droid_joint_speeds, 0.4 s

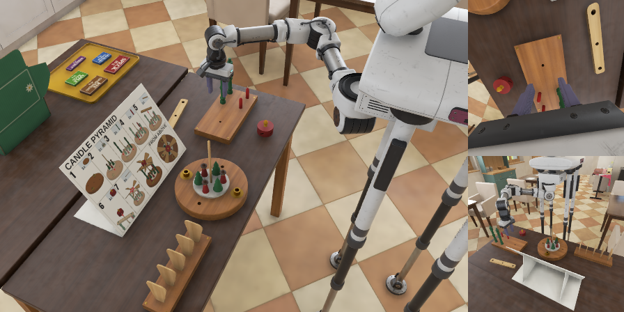R joints 62 99 -87 99 -80 91 -53, 744 -103 168, -1 0 -100, 100 1 -1, 47. Torso joints 598. Base. Camera 185 992 1146, 28 -62 -73, -91 -41 0

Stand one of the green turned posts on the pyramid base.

[0.06, -0.05, -0.05, -0.44, -0.06, 0.02, -0.51, 0.57, 0.000, 0.000, 0.000, 0.000]
